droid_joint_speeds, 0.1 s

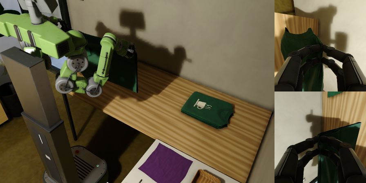R joints 40 -34 88 110 149 155 -76, 421 -309 539, 79 0 -61, -61 0 -79, 0, tips 18 -9 145, 18 6 143, -18 7 144, -18 -9 145. L joints 38 -33 86 113 144 159 -79, 418 307 538, 79 0 -61, 61 0 79, 0, tips 18 9 144, 18 -7 143, -18 -7 144, -18 9 144. Torso joints 810. Base. Camera -646 -1096 1305, 63 44 -64, 57 -82 0

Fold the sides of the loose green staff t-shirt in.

[0.13, 0.06, -0.08, 0.03, 0.14, 0.00, 0.00, 1.00, 0.000, 0.000, 0.000, 0.000, 0.000, 0.000, 0.000, 0.000, 0.000, 0.000, 0.000, 0.000, -0.07, -0.09, 0.06, 0.06, -0.07, 0.01, 0.00, 1.00, 0.000, 0.000, 0.000, 0.000, 0.000, 0.000, 0.000, 0.000, 0.000, 0.000, 0.000, 0.000, 0.000, -0.111, -0.133, 0.00]
